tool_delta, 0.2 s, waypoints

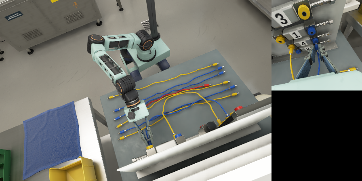R -92 793 138, 25 64 -73, -95 0 -33, 13. Camera 934, -17 88 44, 98 19 0

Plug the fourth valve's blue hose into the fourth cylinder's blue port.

R504500505500500500487
